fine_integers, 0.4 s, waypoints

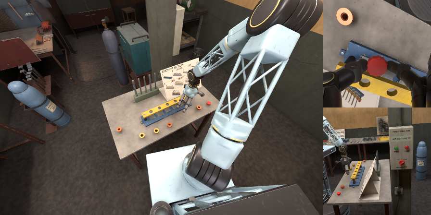R 577 -154 142, 0 0 -100, -62 79 0, 30, tips 0 -28 175, 30 104 173, 0 26 178, -30 101 174. Camera 10 188 929, 57 -12 -82, -20 -98 0
57715,-15440,14153,-10274,29675,7,3040,0,-2817,17528,3034,10421,17267,0,2554,17753,-3034,10125,17365

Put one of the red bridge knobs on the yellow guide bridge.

65896,-18542,16339,-14054,28117,67,1609,0,-164,16449,3034,10782,17005,0,-1525,15765,-3034,9799,17562
